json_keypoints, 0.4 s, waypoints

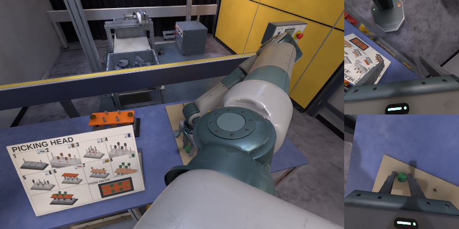R 225 -510 24, 0 0 -100, 83 -56 0, 44. L 498 155 367, 0 0 -100, 0 100 0, 128. Base. Head -62 45. Camera 92 -74 722, 33 -63 -70, -89 -46 0
{"right": {"points": [225.1, -509.7, 144.4, 198.0, -491.8, 24.4, 251.6, -527.6, 24.3]}, "left": {"points": [498.1, 154.5, 486.7, 497.9, 228.6, 366.8, 497.9, 80.6, 366.6]}, "base": [0.0, 0.0, 0.000], "head": [-1.089, 0.778]}

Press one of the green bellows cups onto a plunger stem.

{"right": {"points": [225.5, -510.2, 143.9, 215.0, -503.4, 24.0, 235.3, -516.9, 23.9]}, "left": {"points": [498.4, 154.5, 486.5, 498.3, 228.5, 366.6, 498.3, 80.5, 366.5]}}
